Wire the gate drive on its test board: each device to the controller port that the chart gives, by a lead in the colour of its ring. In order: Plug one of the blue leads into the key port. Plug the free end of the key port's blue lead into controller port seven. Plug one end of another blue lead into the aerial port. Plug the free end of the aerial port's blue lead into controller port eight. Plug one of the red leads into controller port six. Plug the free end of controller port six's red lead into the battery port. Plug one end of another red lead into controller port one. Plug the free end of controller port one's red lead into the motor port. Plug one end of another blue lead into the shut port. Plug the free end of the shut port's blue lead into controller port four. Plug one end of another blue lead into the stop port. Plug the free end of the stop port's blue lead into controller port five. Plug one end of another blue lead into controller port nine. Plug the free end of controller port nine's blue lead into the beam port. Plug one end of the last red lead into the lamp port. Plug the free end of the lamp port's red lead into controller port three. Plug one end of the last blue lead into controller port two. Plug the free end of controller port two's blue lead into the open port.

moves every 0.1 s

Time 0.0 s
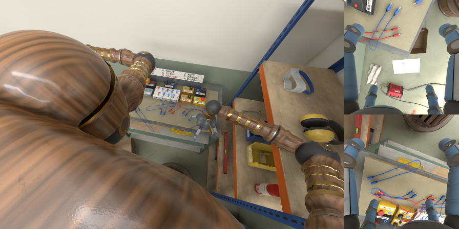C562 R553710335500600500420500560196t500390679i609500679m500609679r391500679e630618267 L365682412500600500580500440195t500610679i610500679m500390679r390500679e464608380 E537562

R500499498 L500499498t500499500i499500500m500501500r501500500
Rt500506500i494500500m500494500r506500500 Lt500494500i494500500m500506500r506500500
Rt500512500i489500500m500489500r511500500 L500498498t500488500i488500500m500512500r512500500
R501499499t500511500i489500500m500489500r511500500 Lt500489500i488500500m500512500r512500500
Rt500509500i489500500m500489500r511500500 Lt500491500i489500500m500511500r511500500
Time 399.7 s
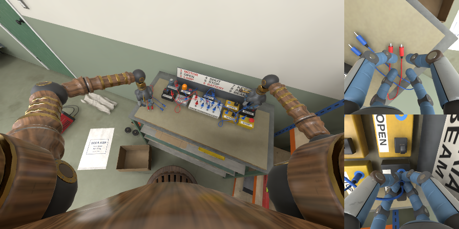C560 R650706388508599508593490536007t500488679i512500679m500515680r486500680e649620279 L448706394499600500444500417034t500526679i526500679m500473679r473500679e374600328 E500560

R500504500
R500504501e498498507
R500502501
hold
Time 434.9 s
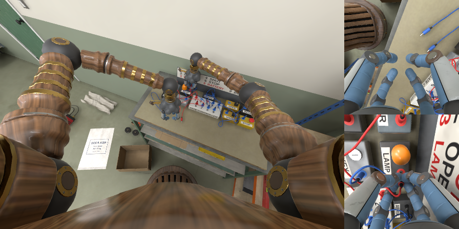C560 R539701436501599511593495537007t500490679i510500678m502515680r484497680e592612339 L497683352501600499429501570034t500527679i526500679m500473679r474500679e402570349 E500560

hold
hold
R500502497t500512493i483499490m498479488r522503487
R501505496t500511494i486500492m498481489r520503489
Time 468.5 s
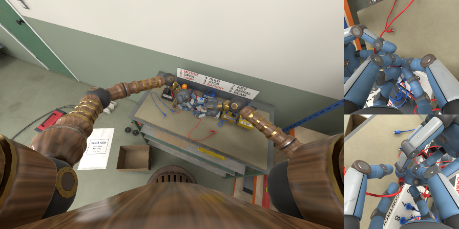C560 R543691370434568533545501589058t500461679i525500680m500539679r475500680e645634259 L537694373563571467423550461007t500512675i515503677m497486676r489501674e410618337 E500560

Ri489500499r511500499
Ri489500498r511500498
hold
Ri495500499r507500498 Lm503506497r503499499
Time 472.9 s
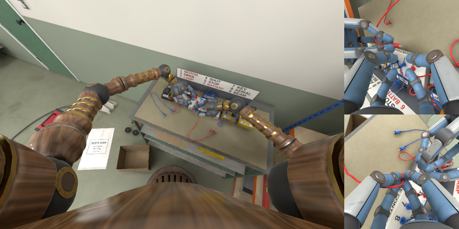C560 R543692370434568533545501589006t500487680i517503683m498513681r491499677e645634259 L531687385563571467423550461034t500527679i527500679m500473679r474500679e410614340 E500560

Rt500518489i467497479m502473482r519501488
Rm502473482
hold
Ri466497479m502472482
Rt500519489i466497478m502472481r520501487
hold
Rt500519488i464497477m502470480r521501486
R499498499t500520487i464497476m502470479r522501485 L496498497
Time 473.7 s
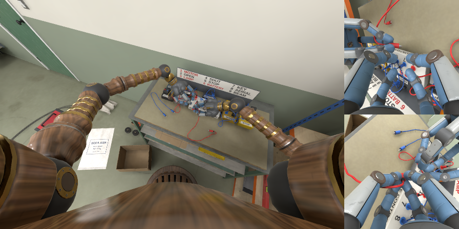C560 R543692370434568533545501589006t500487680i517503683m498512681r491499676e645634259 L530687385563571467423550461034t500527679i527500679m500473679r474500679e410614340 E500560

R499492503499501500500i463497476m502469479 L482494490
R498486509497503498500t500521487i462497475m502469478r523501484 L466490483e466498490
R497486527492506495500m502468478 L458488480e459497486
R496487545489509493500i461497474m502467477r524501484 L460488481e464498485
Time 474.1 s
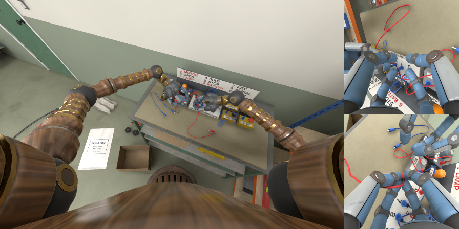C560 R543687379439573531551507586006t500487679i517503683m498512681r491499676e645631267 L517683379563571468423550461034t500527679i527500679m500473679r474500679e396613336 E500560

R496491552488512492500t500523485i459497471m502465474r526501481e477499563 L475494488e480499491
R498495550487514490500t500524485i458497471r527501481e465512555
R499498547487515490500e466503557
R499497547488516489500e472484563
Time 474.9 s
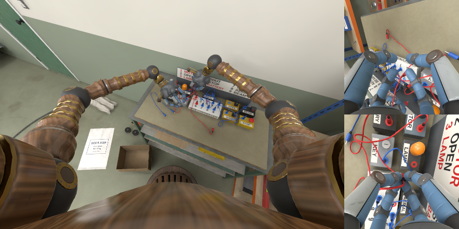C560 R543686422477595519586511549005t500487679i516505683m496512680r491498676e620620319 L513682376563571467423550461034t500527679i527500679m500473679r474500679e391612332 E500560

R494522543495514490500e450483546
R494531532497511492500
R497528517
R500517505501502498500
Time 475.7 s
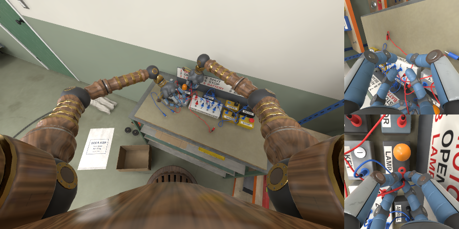C560 R541699434488598516593505537005t500487679i516505682m496512680r491498676e602616333 L513682376563571467423550461034t500527679i527500679m500473679r474500679e391612332 E500560

R500500499
hold
R501500498
hold
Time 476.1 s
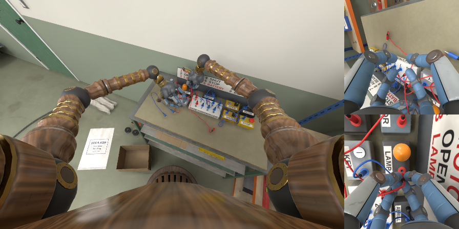C560 R541699434488598516593505537005t500487679i516505682m496512680r491498676e603616332 L514682376563570467423550461034t500527679i527500679m500473679r474500679e391612332 E500560

hold
hold
R499505500
R499510500500499500500
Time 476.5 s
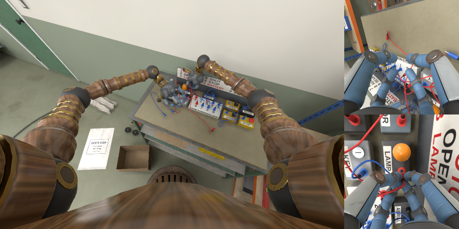C560 R541701434488598516592505538005t500487679i516505682m496512680r491498676e602617332 L513682376563571467423550461034t500527679i527500679m500473679r474500679e391612332 E500560

R499512499
R500510499
R499507499
R500505499
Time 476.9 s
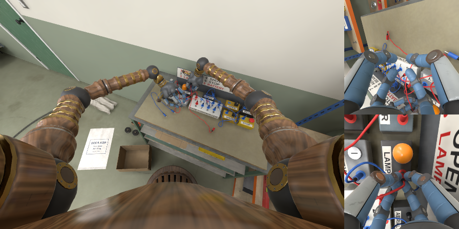C560 R541705434488598516592505538005t500487679i516505682m496512680r491498676e600619332 L514682376563571467423550461034t500527679i527500679m500473679r474500679e391612332 E500560

R500504499
R500503499
Re495497504
hold
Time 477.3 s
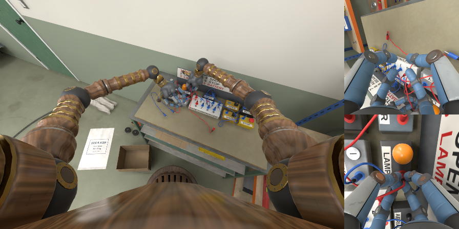C560 R541706435488598516592505538005t500487679i516505682m496512680r491498676e600619333 L514682376563571467423550461034t500527679i527500679m500473679r474500679e391612332 E500560

hold
hold
hold
R501502499
R501502499500500500500
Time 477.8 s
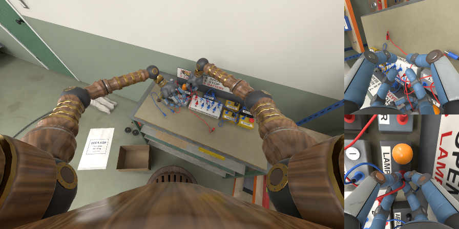C560 R541706435488598516592505538005t500487679i516505682m496512680r491498676e600618333 L514682376563571467423550461034t500527679i527500679m500473679r474500679e391612332 E500560

R501503500
hold
hold
hold
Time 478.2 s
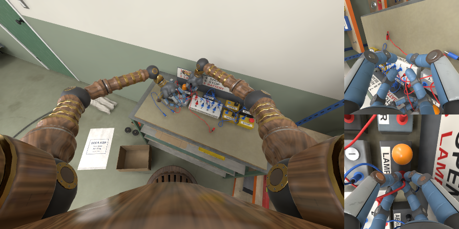C560 R541707435488598516592505538005t500487679i516505682m496512680r491498676e599618333 L514682376563571467423550461034t500527679i527500679m500473679r474500679e391612332 E500560

Rt500531477i449495458m504455462r536503470
Rt500533475i447495455m504453459r539503467
R501503499i447494453m504453458r539503466
R501506499
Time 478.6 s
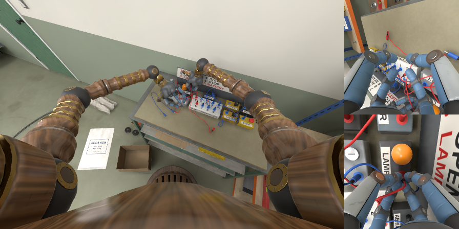C560 R541707435488598516592505538004t500488679i515506682m495511680r492497676e599618333 L514682376563571467423550461034t500527679i527500679m500473679r474500679e391612332 E500560

R501509499
R501511499
R501512498i448490455m507456462r537506468
R501512498i450489457m509457462r538504468
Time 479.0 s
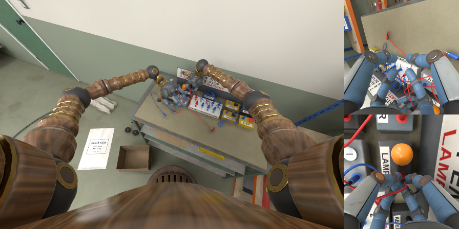C560 R541709436487598517592505538000t500488679i512511680m491507677r492496675e598619333 L514682376563571467423550461034t500527679i527500679m500473679r474500679e391612333 E500560

hold
R501512499t500533475
Ri461486464m510458462
hold
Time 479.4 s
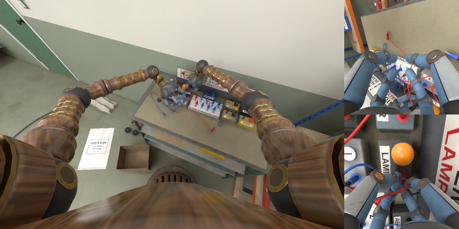C560 R541710436487598516592505538000t500487679i502514675m489507677r492495675e598620333 L514682376563571467423550461034t500527679i527500679m500473679r474500679e391612333 E500560

Rt500501500i500486506m511497504r494505504
Ri500486505
Rt500502499i499487503m512494501
R498503498t500519489i479490487m512479486r515507491
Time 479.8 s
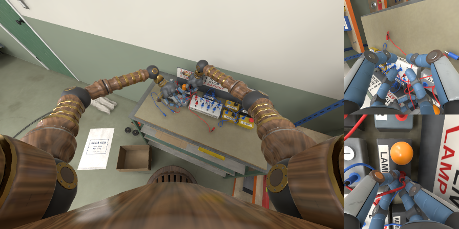C560 R542710436488598516592505538004t500482682i504510681m488505681r490492677e597620333 L514682376563571467423550461034t500527679i527500679m500473679r474500679e391612333 E500560

R498500498t500532480i462490471m512463470r531508478
R498498498t500540471i452490456m511452455r540508465
R498496498m513453457 L499499498
Rt500538472i458490460
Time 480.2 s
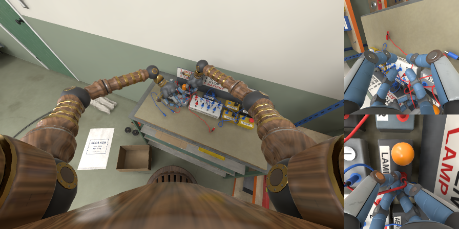C560 R541710435488598516592505538000t500486680i492510674m478504678r493494675e598620332 L513682376563571467423550461034t500527679i527500679m500473679r474500679e391612332 E500560

R500496499t500536473i465490466r537506467
Ri466490467
hold
hold
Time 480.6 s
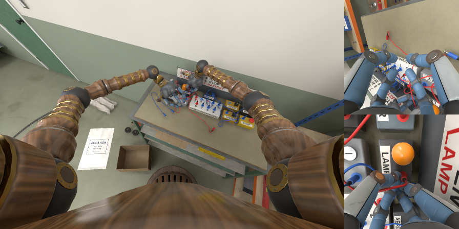C560 R541710435488598516592505538000t500486680i492510674m478504678r493494675e598620332 L513682376563571467423550461034t500527679i527500679m500473679r474500679e391612332 E500560

hold
hold
Rt500532477i471495472m518457463r533504472
Rt500515488i493495490m521478482r514504488
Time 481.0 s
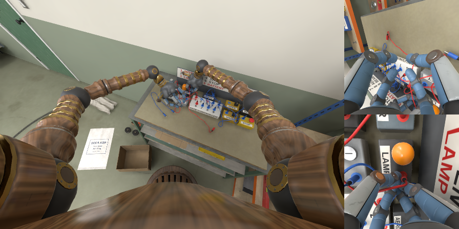C560 R541710435488598516592505538000t500486680i492510673m477504678r493494675e598620332 L513682376563571467423550461034t500527679i527500679m500473679r474500679e391612332 E500560

Rt500495497i526495506m516506497r490504501
Rt500487499i536494508m516523502r481504504
Ri538492507m514519502r478504507
Ri531492503r479505506
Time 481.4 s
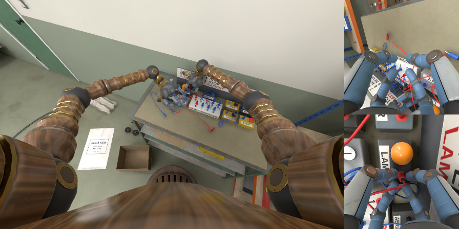C560 R541709435488598516592505538030t500474679i525505679m493523678r476498678e598620332 L513682376563571467423550461034t500527679i527500679m500473679r474500679e391612332 E500560

Ri514492500m507506500r485505503
Ri500496500m507502500r490504502
Ri494498501r495502501
Ri493500500
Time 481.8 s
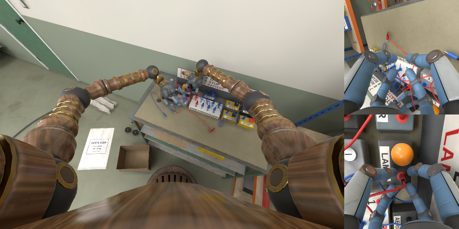C560 R541709435488598516592505538034t500473679i530499679m500526678r466502680e598620332 L513682376563571467423550461034t500527679i527500679m500473679r474500679e391612332 E500560

Rr501500500
Rr502500500
Rr503499500
Rr503499500
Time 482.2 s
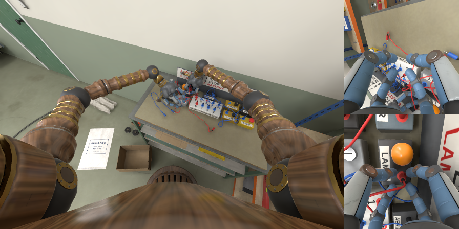C560 R541709435488598516592505538034t500473679i527499679m500526678r469501680e598620332 L513682376563571467423550461034t500527679i527500679m500473679r474500679e391612332 E500560

Rr503499499
Rr503499499
hold
R500498498r502499500
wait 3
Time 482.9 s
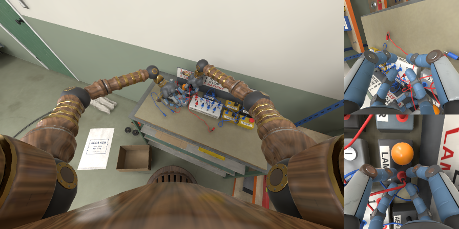C560 R541709435488598516592505538034t500473679i527499679m500526678r474500679e599620332 L513682376563571467423550461034t500527679i527500679m500473679r474500679e391612332 E500560

R500500498t500494500i506501500m500506500r492500500 L506499496503500505500
Rt500489500i511501500m500512500r485500500 L514499492507500512500
R500500499t500490500i511500500r483500500 L521499488511501522500e527463529
Rt500494500r485500500 L526500486515500529500e545455537
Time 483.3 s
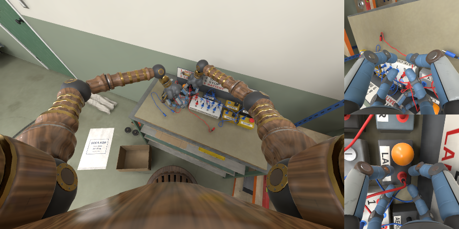C560 R542710435488598516592505538052t500464679i535500678m500535678r464500678e599620332 L518683373549583474415539465034t500527679i527500679m500473679r474500679e396603338 E500560

Rr490500500 L526499488514500527500e551462532
L521499490511500519500
R501495497m500502500 L512499493507500511500
R500490496r499501500
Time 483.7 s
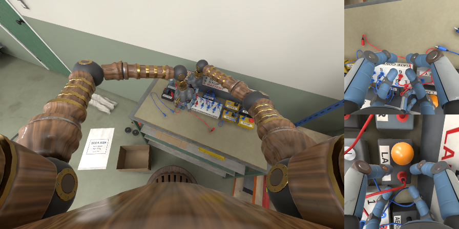C560 R541710435488598516592505538057t500462679i539500679m500538678r456499678e598620332 L525684370523597488407518470034t500527679i527500679m500473679r474500679e412591349 E500560

R500476493r500501500e511492500
R501457487r502501500e520486499 L498499499
R503441486m500499500r503500501e522481500
R504432490r504500501e518476504
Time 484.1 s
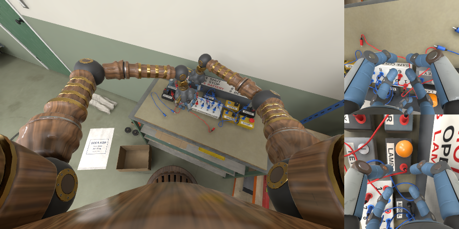C560 R543693430488598517592505538058t500462679i539500679m500539678r457500679e608615330 L526684370521597489406517470034t500527679i527500679m500473679r474500679e414590349 E500560

R503431495r504500500e512472508
R502433501e506468512
R501446504r502500500e501473512
R500464503e497482510
